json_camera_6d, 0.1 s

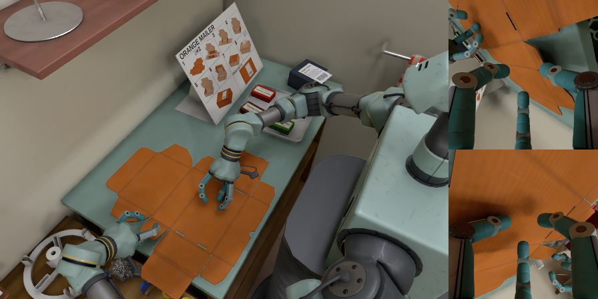R -27 157 1050, -29 90 33, -43 19 -88, 41, tips 0 -26 145, 26 15 147, -26 15 147. L -217 217 950, 41 -11 91, -32 91 25, 45, tips 0 33 147, 25 -14 146, -25 -14 146. Base. Camera 933, -1 -64 -76
{"right": {"position": [-0.027, 0.157, 1.050], "rotation": [0.854, 0.399, -0.333, -0.431, 0.187, -0.883], "gripper": 0.041, "thumb": [0.000, -0.026, 0.145], "index": [0.026, 0.015, 0.147], "middle": [-0.026, 0.015, 0.147]}, "left": {"position": [-0.217, 0.217, 0.950], "rotation": [0.857, 0.392, -0.335, -0.318, 0.913, 0.255], "gripper": 0.045, "thumb": [0.000, 0.033, 0.147], "index": [0.025, -0.014, 0.146], "middle": [-0.025, -0.014, 0.146]}, "base": [0.000, 0.000, 0.000]}

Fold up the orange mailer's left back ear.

{"right": {"position": [-0.026, 0.165, 1.059], "rotation": [0.854, 0.395, -0.338, -0.434, 0.182, -0.883], "gripper": 0.061, "thumb": [0.000, -0.057, 0.150], "index": [0.026, 0.015, 0.147], "middle": [-0.026, 0.015, 0.147]}, "left": {"position": [-0.223, 0.235, 0.957], "rotation": [0.855, 0.392, -0.340, -0.312, 0.912, 0.266], "gripper": 0.040, "thumb": [0.000, 0.026, 0.145], "index": [0.026, -0.014, 0.146], "middle": [-0.025, -0.014, 0.146]}, "base": [0.000, 0.000, 0.000]}
